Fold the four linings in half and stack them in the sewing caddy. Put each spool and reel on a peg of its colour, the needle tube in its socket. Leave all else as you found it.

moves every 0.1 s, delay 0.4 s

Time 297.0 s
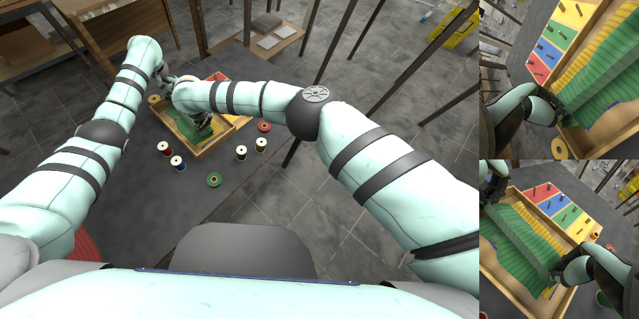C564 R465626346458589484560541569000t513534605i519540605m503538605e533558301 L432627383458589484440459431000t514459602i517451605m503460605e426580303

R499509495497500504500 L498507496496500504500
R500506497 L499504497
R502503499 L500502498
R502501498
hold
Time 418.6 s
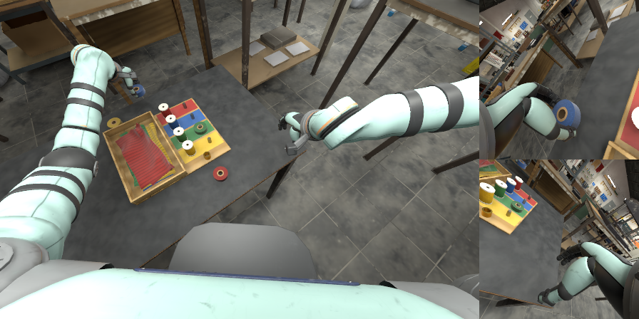C564 R535605321500600500474500597065t513500605i518578606m504578606e611535287 L404618385500600500518501402044t513491605i517434605m503435605e407588290

L541499486499509500500
L542499487499508500500
L540500488500507499500
L537500488500505499500
L532503489500503500500
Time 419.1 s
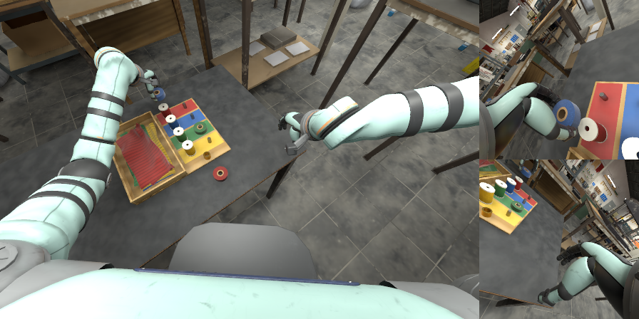C564 R535605321500600500474500597065t513500605i518578606m504578606e611535287 L426617379500600501503501400044t513491605i517434605m503435605e412595286

L526509491
L519515493
L511518496
L504518498
L501515498
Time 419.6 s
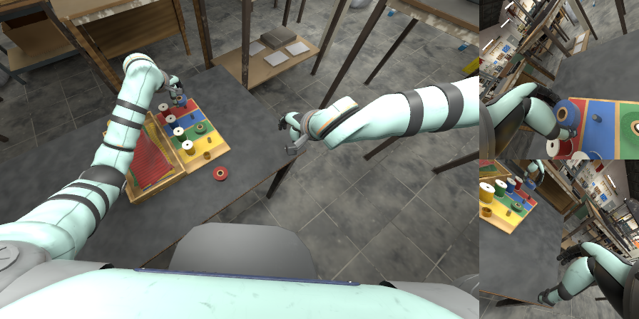C564 R535605321500600500474500597065t513500605i518578606m504578606e611535287 L445618373500600500492500400044t513491605i517434605m503435605e419600285

L500511499500500499500
L500508499
L500505499
hold
hold
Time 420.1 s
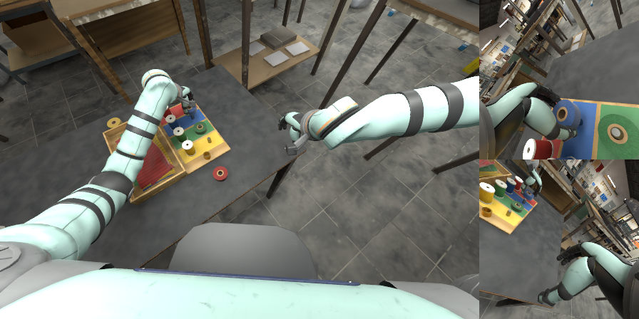C564 R535605321500600500474500597065t513500605i518578606m504578606e611535287 L452628371500600500491500400044t513491605i517434605m503435605e421603282

hold
L499499499
L498501498
L498502498
L499503499
L500504499
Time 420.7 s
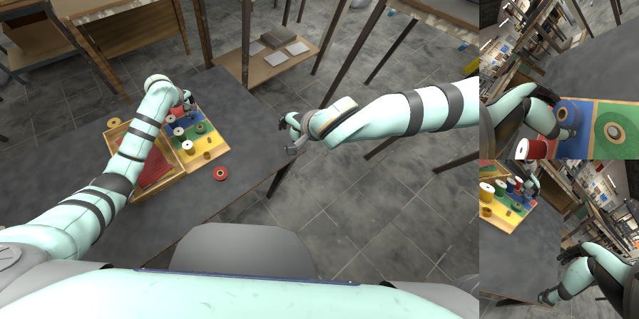C564 R535605321500600500474500597065t513500605i518578606m504578606e611535287 L452631371500600500491500400044t513491605i517434605m503435605e421604281

L500505499
L500506499
L500506499
L500505499
L500504499
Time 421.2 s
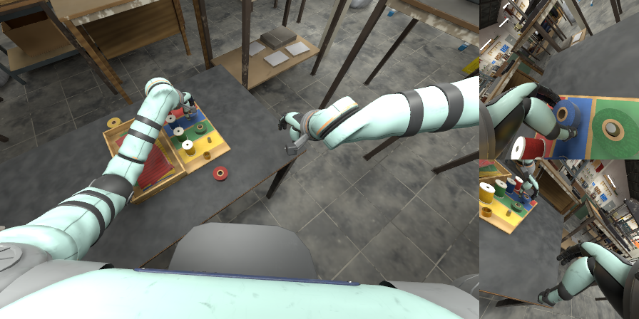C564 R535605321500600500474500597065t513500605i518578606m504578606e611535287 L452633371500600500491500400044t513491605i517434605m503435605e421604281

L500503499
L500503499
L500502499
hold
L499499499
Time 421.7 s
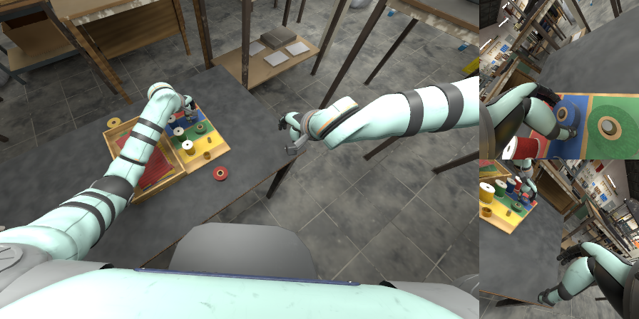C564 R535605321500600500474500597065t513500605i518578606m504578606e611535287 L452637371500600500491500400044t513491605i517434605m503435605e421605280

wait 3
Lt500491499i500506499m500503499
L500499499t499500500i500501500m500501500
Lt500501500i500499500m500499500
Lt500501500i500498500m500498500
Lt500501500i500498500m500497500
Lt500502500i500497500m500497500
Lt500508500i500491500m500490500
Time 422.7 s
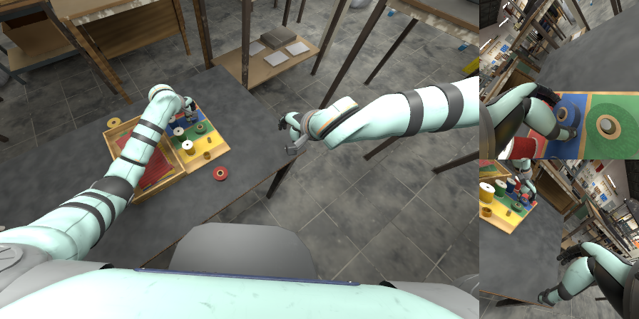C564 R535605321500600500474500597065t513500605i518578606m504578606e611535287 L452639371500600500491500400046t512493605i517433605m503434605e421605280

Li500491500m500490500
Lt500504500
hold
Li500499500
hold
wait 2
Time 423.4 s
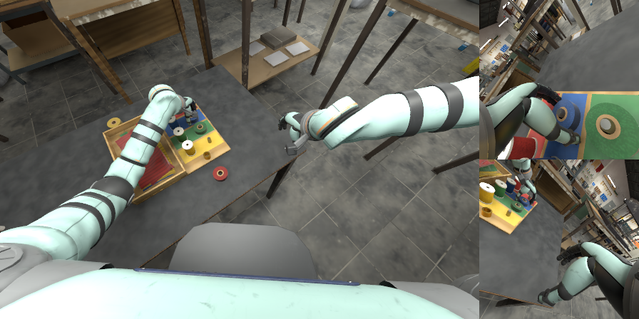C564 R535605321500600500474500597065t513500605i518578606m504578606e611535287 L452639371500600500491500400065t512500605i518422605m503422605e421605280

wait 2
L500495499
L500489499
L500482499
L500476499
L500470499
L499465499
L492466499
L481469498
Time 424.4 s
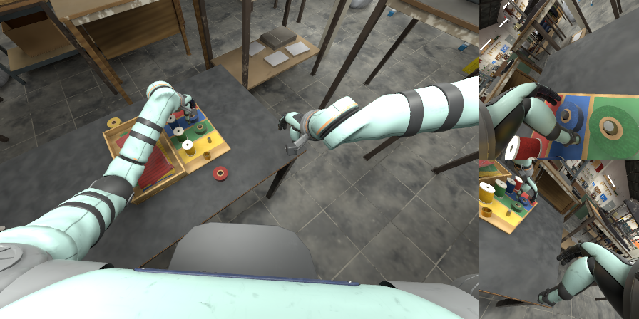C564 R535605321500600500474500597065t513500605i518578606m504578606e611535287 L452635371500600500491500400066t512500605i518422605m503422605e421605280

L471478497500501500500
L464490496500503500500
L460497496500504500500
L459499496500504501500
L460499496500504501500
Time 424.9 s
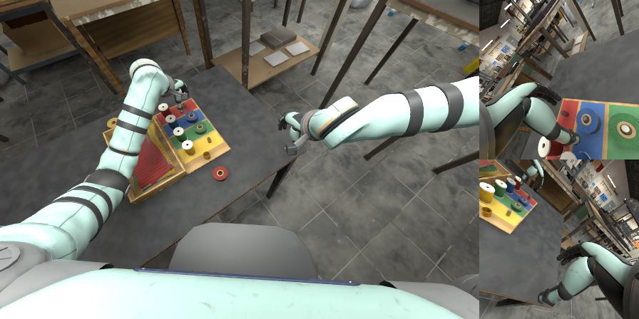C564 R535605321500600500474500597065t513500605i518578606m504578606e610535287 L447618370500600500491500400066t512500605i518422605m503421605e419601283

L460499496500504500500
L460500495500504500500
L460499495500505500500
L460499496500505500500
L460499496500504500500
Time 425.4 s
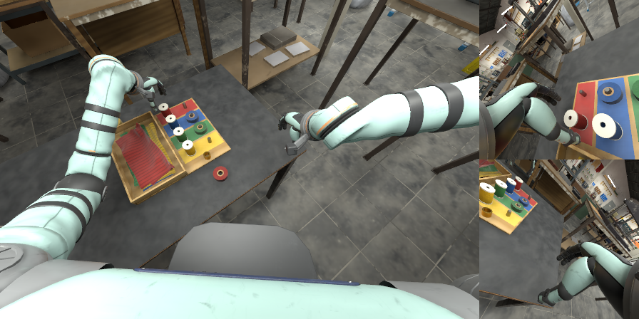C564 R535605321500600500474500597065t513500605i518578606m504578606e611535287 L426616369500600500484500401066t512500605i518422605m503421605e407598279

L460500496500504500500
L461500496500504501500
L461499495500504501500
L460498495500503500500
L461502496500502500500
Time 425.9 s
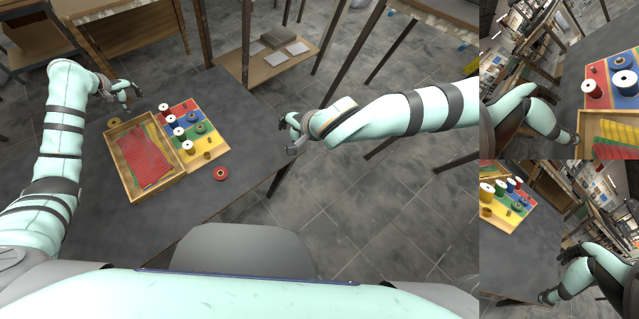C564 R535605321500600500474500597065t513500605i518578606m504578606e611535287 L404616367500600500475500403066t512500605i518422605m503421605e397594275

L464507496
L472514497
L483522498
L492526498
L498526498
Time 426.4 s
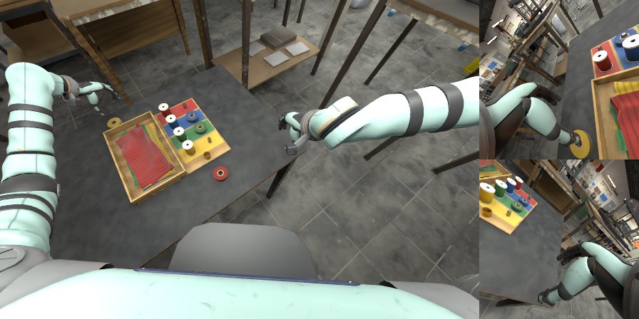C564 R535605321500600500474500597065t513500605i518578606m504578606e611535288 L382618365501600500469500405066t512500605i518422605m503421605e391587275

L500523499
L501519499500500501500
L502516499
L501513499
L501510498
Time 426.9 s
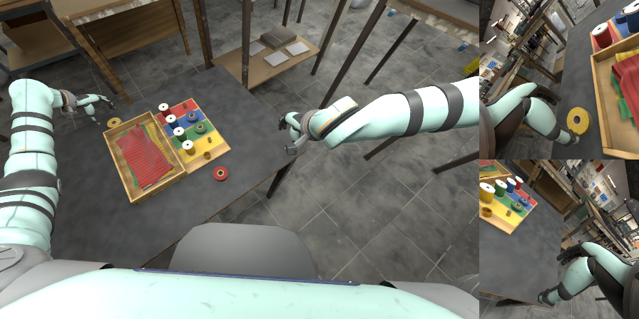C564 R535605321500600500474500597065t513500605i518578606m504578606e611535287 L372630365501600500469500405066t512500605i518422605m503421605e392587277

L501507498
L501503499
hold
hold
hold
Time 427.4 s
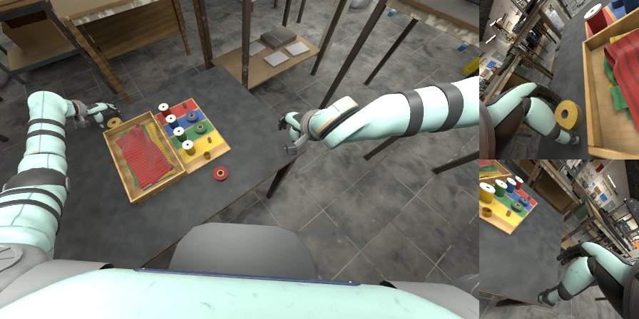C564 R535605321500600500474500597065t513500605i518578606m504578606e611535287 L372640365500600500469500405066t512500605i518422605m503421605e395589278

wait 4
Lt500496500i500504500m500505500
hold
Lt500496500i500504500m500505500
Lt500496500i500504500m500505500
Lt500496500i500505500m500505500
Lt500496500m500505500
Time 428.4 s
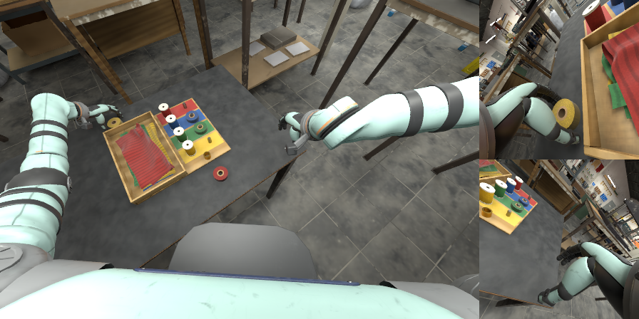C564 R535605321500600500474500597065t513500605i518578606m504578606e611535287 L372641365500600500469500405065t512500605i518422605m503422605e395589279

Lt500496500i500505500m500505500
Lt500496500i500505500m500505500
Lt500501500i501500500m500501500
Lt500494500i500503500m500501500
Lt501487499i500507499m500503499
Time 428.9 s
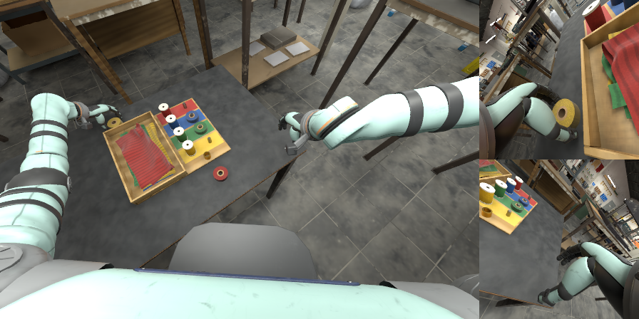C564 R535605321500600500474500597065t513500605i518578606m504578606e611535287 L372641365500600500469500405050t513493605i517429605m503431605e395589279

Lt501482498i499510499m500505499
hold
Lt501482497i499512498m500508498
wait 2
Li500511499m501507499
hold
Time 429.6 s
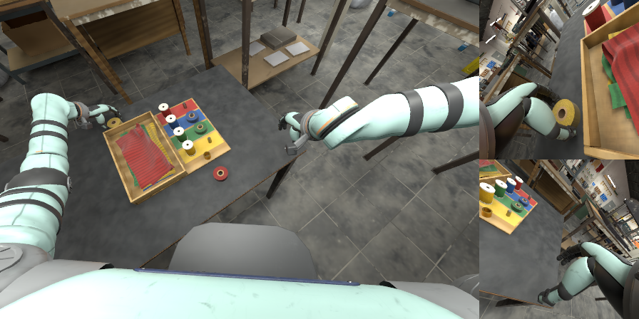C564 R535605321500600500474500597065t513500605i518578606m504578606e611535287 L372641365500600500469500405045t513491605i518432605m503433605e395589279

hold
hold
L502494499
L502488499
L501482498
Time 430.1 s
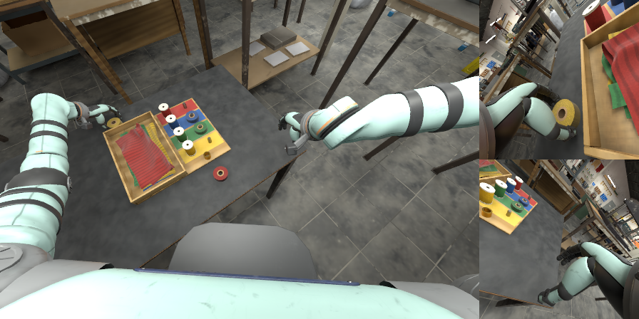C564 R535605321500600500474500597065t513500605i518578606m504578606e611535287 L372641365500600500469500405045t513491604i518432605m503434605e395589279

L501476498
L501470499
L500464499e495494501
L506462498
L514463496
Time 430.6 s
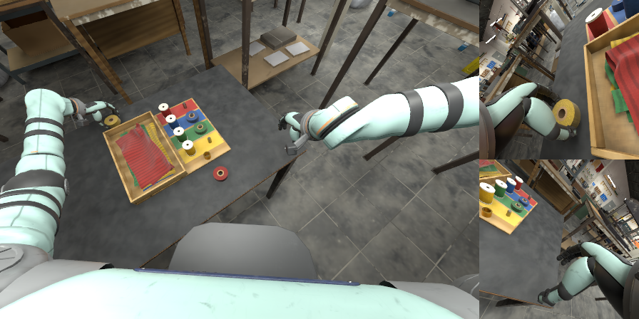C564 R535605321500600500474500597065t513500605i518578606m504578606e611535287 L373636365500600500469500405045t513491604i518432605m503434605e394589277

L524471494
L535484491500502500500
L541494490500503499500
L543498490500503499500
L543499490500504499500
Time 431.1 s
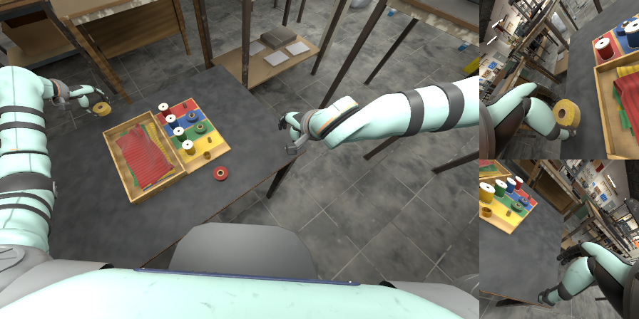C564 R535605321500600500474500597065t513500605i518578606m504578606e611535287 L377618364499600500469500405045t513491604i518432605m503434605e390587275

L543499489499505499500e509512496
L542499489499505499500
L543499490500505499500
L543499490500505500500
L543499489500505500500
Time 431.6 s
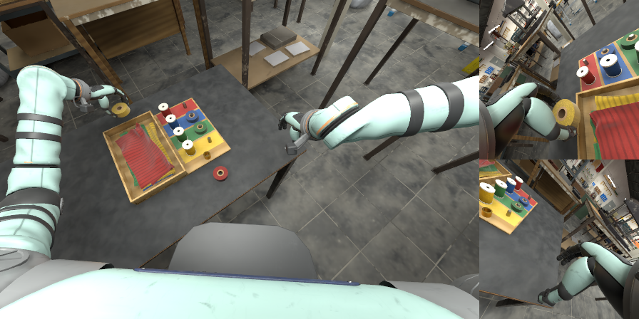C564 R535605321500600500474500597065t513500605i518578606m504578606e611535287 L399615359499600500464500407045t513491604i518432605m503434605e391593269

L542499490500505499500e511509503
L542499490499505499500e513509504
L542498490499505499500e513507505
L541498490500505499500e513506505
L541498489500504500500e514507506
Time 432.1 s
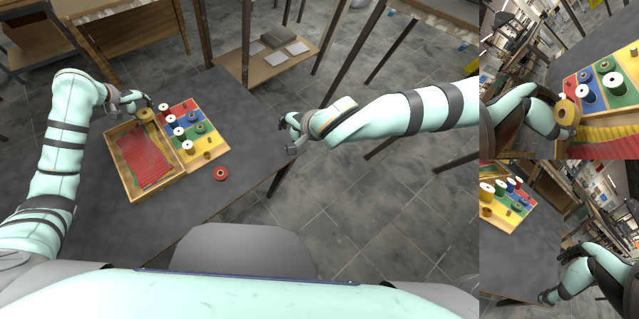C564 R535605321500600500474500597065t513500605i518578606m504578606e611535288 L422615353499600500456500410045t513491604i518432605m503434605e395598267

L542498490500504500500
L542498490500504499500
L541498490
L539499490e520507507
L537501490500501500500e522508506
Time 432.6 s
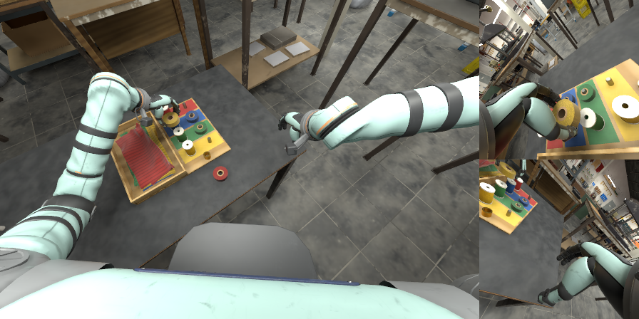C564 R535605321500600500474500597065t513500605i518578606m504578606e611535288 L445616348499600500448500414045t513491604i518432605m503434605e402602269

L532505492
L523513494
L514518495
L507520497
L502518499t500483498
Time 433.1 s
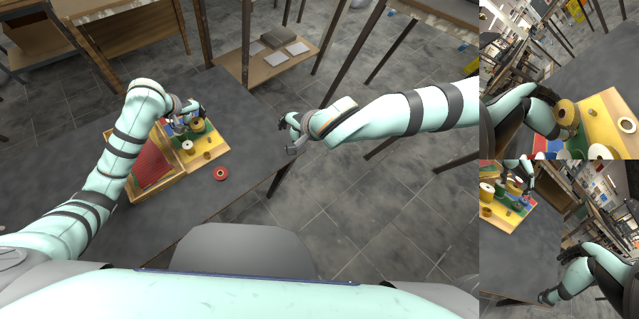C564 R535605321500600500474500597065t513500605i518578606m504578606e611535288 L466617343499600500445500416045t513491604i518432605m503434605e412606273

L500515499
L500511499
L500508499
L500504499
hold
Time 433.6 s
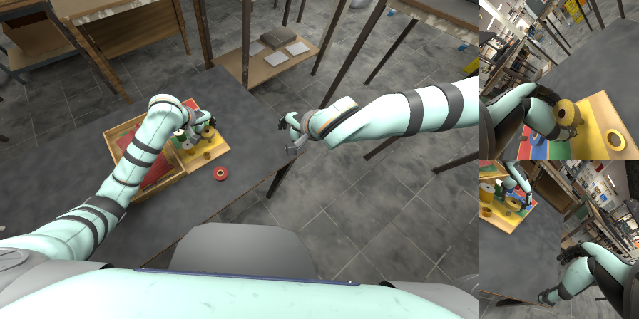C564 R535605321500600500474500597065t513500605i518578606m504578606e611535288 L472627342500600500445500416045t513491604i518432605m503434605e416610270

L499499499
hold
hold
hold
hold
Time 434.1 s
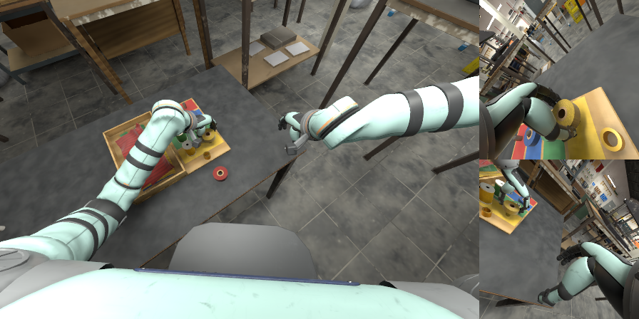C564 R535605321500600500474500597065t513500605i518578606m504578606e611535288 L472630342500600500445500416045t513491604i518433605m503434605e417611268

hold
L499499500
hold
L500499499
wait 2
L500499498
L500500498
L500502498
L500504499
L500505499
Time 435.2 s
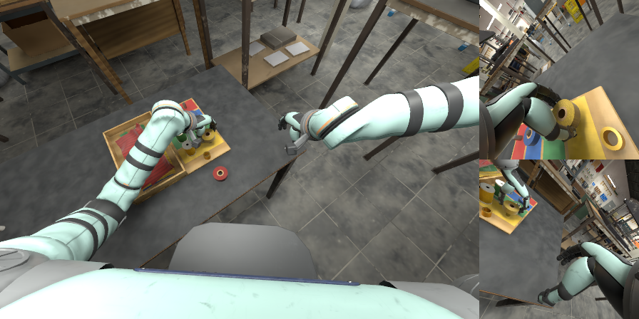C564 R535605321500600500474500597065t513500605i518578606m504578606e611535288 L471631342500600500445500416045t513491604i518433605m503434605e416611268

L500505499
L500505499
L499506499
L500506499
L500505499
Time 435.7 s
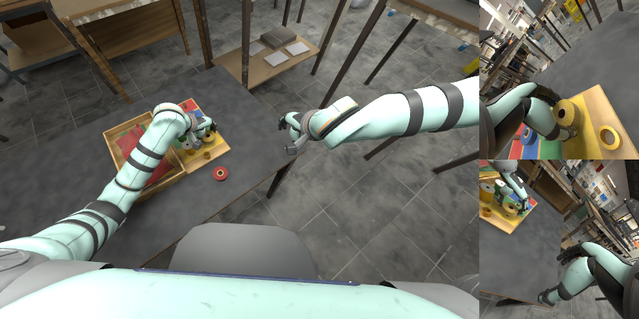C564 R535605321500600500474500597065t513500605i518578606m504578606e611535288 L472633342500600500445500416045t513491604i518433605m503434605e416611267

L500504499
L500503499
L500502499
hold
L499499499
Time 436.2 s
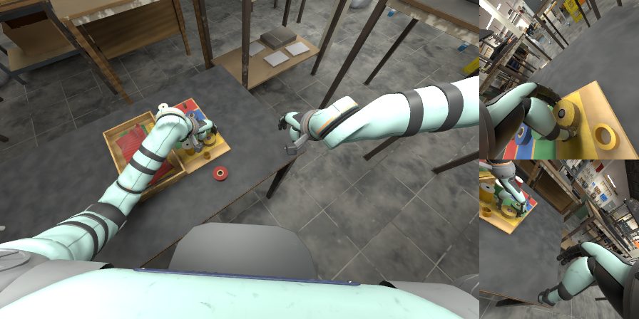C564 R535605321500600500474500597065t513500605i518578606m504578606e611535288 L471637342500600500445500416045t513491604i518433605m503434605e417612266

hold
hold
Lt501487499i499508499m500506499
L500499499t500495500i500503500m500502500
Lt500501500i500499500m500499500
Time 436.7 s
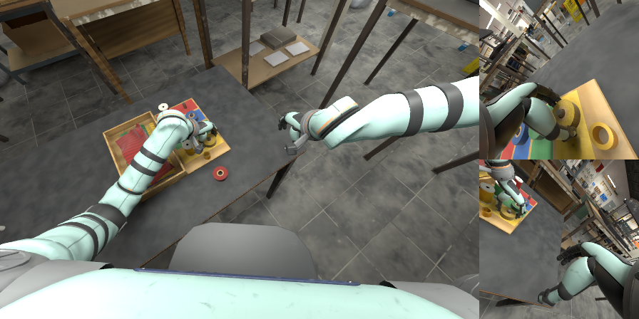C564 R535605321500600500474500597065t513500605i518578606m504578606e610535288 L471638342500600500445500416045t513491604i518432605m503434606e417612265

Lt500501500i500499500
Lt500502500i500498500m500498500
Lt500502500i500498500m500497500
Lt500505500i500495500m500493500
Lt500507500i500492500m500490500
Lt500505500m500493500
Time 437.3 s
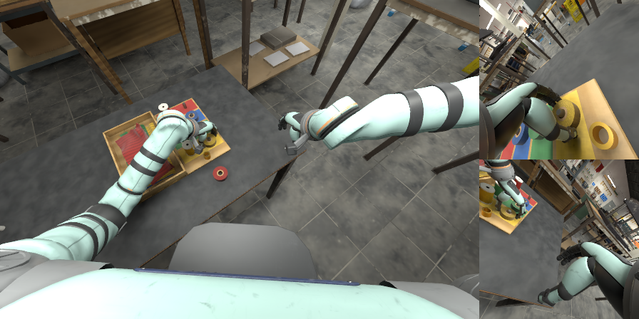C564 R535605321500600500474500597065t513500605i518578606m504578606e611535288 L471639342500600500445500416049t513493604i518430605m503432606e417612265

hold
hold
hold
hold
hold
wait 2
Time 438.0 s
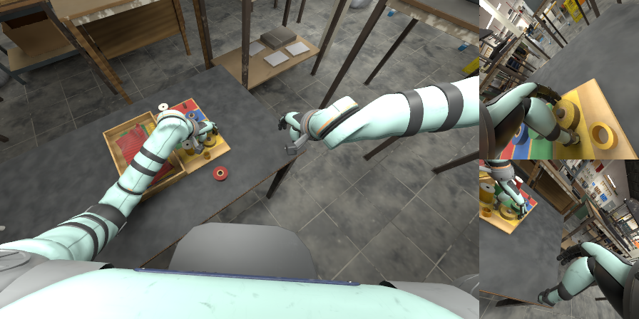C564 R535605321500600500474500597065t513500605i518578606m504578606e611535288 L471639342500600500445500416065t513500605i518422605m503422606e417612265

L500498499
L500492499
L500486499
L499480499
L500476498
L502472494e502498508
L504470489500499500500e503499506
L508478478500498500500e503502498
L512489468500497500500e504507488
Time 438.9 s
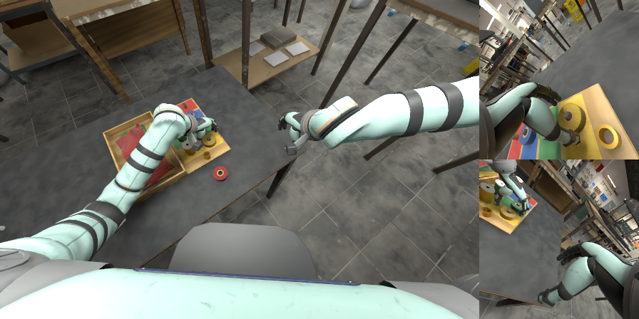C564 R535605321500600500474500597065t513500605i518578606m504578606e611535288 L471632341500600500445500416065t513500605i518422605m503422606e416611267

L513496463500497500500e506510482
L513500462499497500500
L513502463499497500500
L513504464499497500500
L512509469
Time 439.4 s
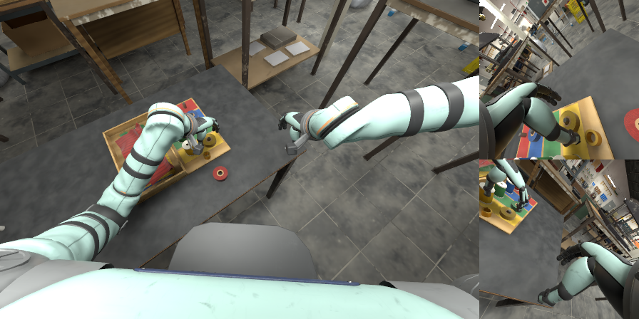C564 R535605321500600500474500597065t513500605i518578606m504578606e611535287 L475622330500600501448501414065t513500605i518422605m503422606e417612266

L509515475500499500500
L505520483
L502522491
L501521497
L500519499
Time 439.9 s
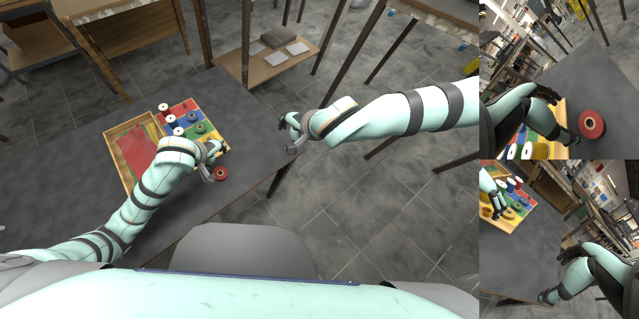C564 R535605321500600500474500597065t513500605i518578606m504578606e610535288 L482625312500600500452500412065t513500605i518422605m503422606e421618253

L499515499
L499512499
L500509499
L500506499
hold
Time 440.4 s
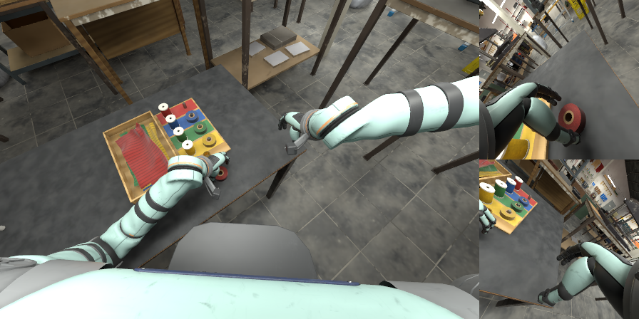C564 R535605321500600500474500597065t513500605i518578606m504578606e610535288 L483637309500600500453500412065t513500605i518422605m503422606e418618246

hold
hold
Lt500495500i500504500m500504500
hold
Lt500495500i500504500m500505500
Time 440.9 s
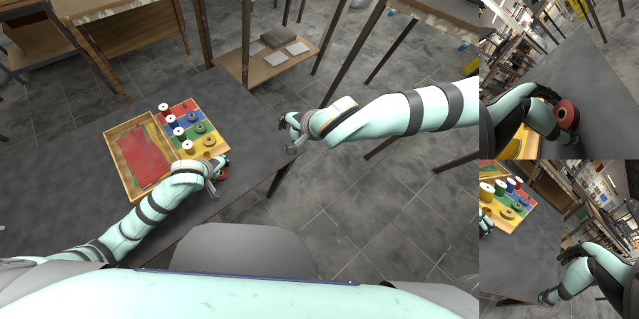C564 R535605321500600500474500597065t513500605i518578606m504578606e610535288 L483641309500600500453500412065t513500605i518422605m503422606e416618244

Lt500495500i500504500m500505500
Lt500495500i500505500m500505500
Lt500496500i500505500m500505500
Lt500496500i500505500m500505500
Lt500501500i500505500m500506500
Lt500497500i500501500m500501499
Lt500490500i499504500m500502499
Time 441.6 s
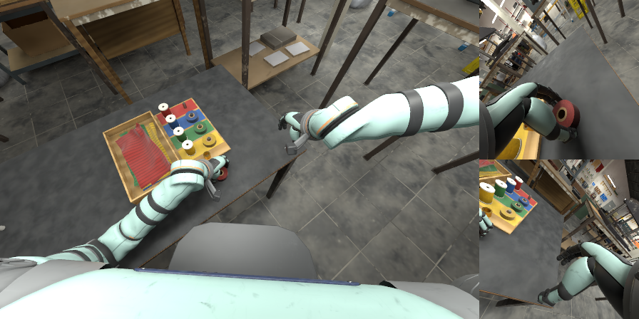C564 R535605321500600500474500597065t513500605i518578606m504578606e610535288 L483641309500600500453500412051t513493605i518429605m503429606e416618244

Lt501482498i499507499m500503499
Lt501482498i499509499m500505499
Lt501482497i500511498m500507498
Li500512498
Lm501507499
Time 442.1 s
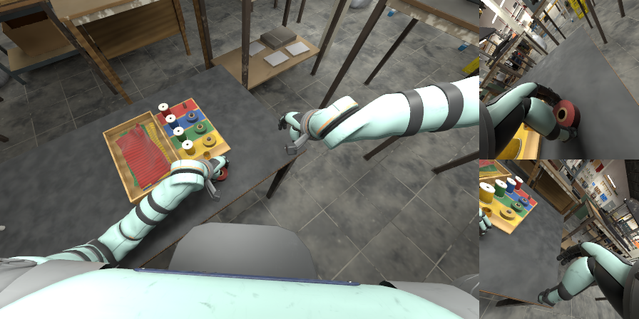C564 R535605321500600500474500597065t513500605i518578606m504578606e610535288 L483641309500600500453500412046t513492605i518432606m503432605e416618244

hold
hold
hold
hold
hold
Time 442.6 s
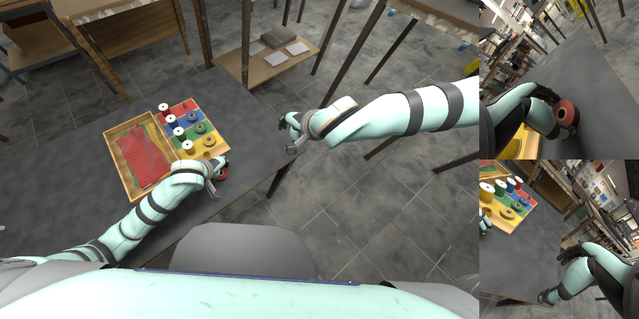C564 R535605321500600500474500597065t513500605i518578606m504578606e610535288 L483641309500600500453500412044t513490605i518433605m503433605e416618244

L500496499
L499490499
L499483500
L500477500
L500471499
L500466499
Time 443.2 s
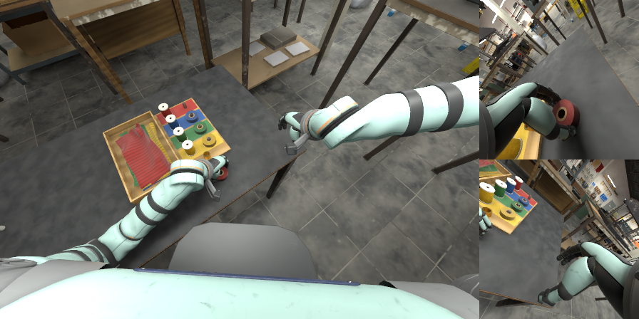C564 R535605321500600500474500597065t513500605i518578606m504578606e610535288 L483640309500600500453500412044t513490605i518433605m503433605e416618244

L496465506
L491468517500499500500
L486477526500497500500
L482489532500495501500
L479497535500494501500
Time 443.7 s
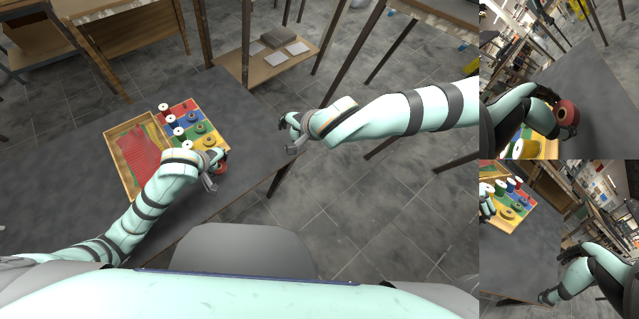C564 R535605321500600500474500597065t513500605i518578606m504578606e610535288 L483626309500600500453500412044t513490605i518433605m503433605e421619248

L479499536500493500500
L480498536501492500500
L480498536501491500500
L479499536501491500500
L479499536501491500500
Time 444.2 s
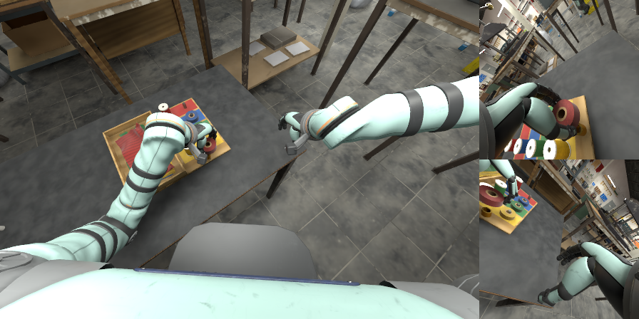C564 R535605321500600500474500597065t513500605i518578606m504578606e610535288 L474618326500600499460499409044t513490605i518433605m503433605e423616260

L479498536501491501500
L480498536501491501500
L480498536501491500500
L479499536501492500500
L479499536501493500500
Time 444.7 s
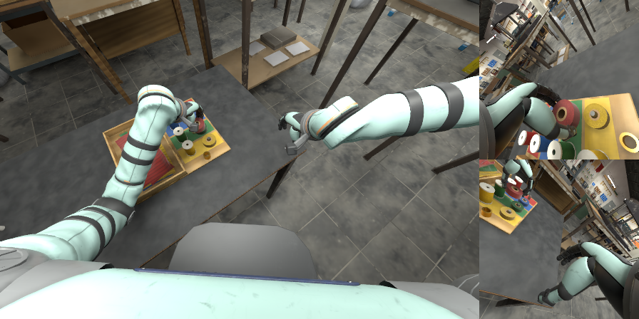C564 R535605321500600500474500597065t513500605i518578606m504578606e610535288 L463618346500600499475499403044t513490605i518433605m503433605e421611270

L479498536501494501500
L480498534502495501500
L482499532
L483502528
L486507524
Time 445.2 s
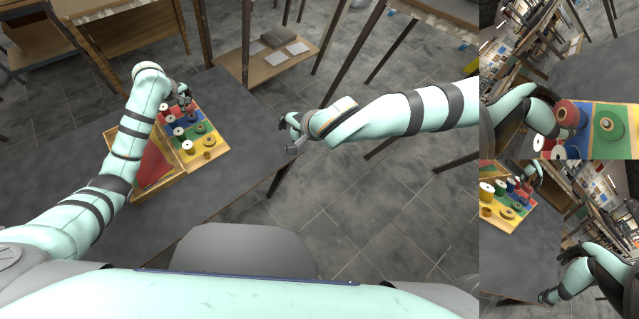C564 R535605321500600500474500597065t513500605i518578606m504578606e611535287 L452618367501600499490499401044t513490605i518433605m503433605e421604281

L490512517
L494516510
L496518504
L498515501
L500511499
